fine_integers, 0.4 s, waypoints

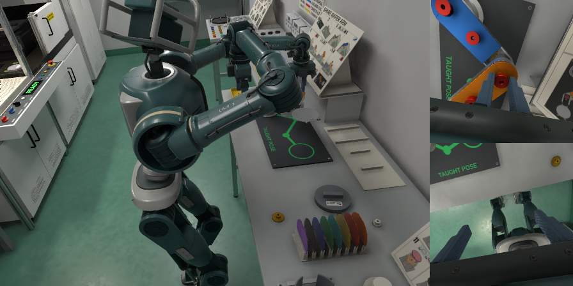R 284 50 323, 0 0 -100, 0 -100 0, 110. L 577 346 158, 0 -1 -100, 100 1 0, 23. Base. Camera 157 -886 837, 2 80 -60, 99 -8 -9
28423,4984,32327,-31413,2,1,11000,57749,34556,15790,22000,22323,-27,2348,0,0,0

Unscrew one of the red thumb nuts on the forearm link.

28400,5001,32326,-31416,1,-1,11000,57725,34639,15797,10237,29700,-111,960,-19,-8,0
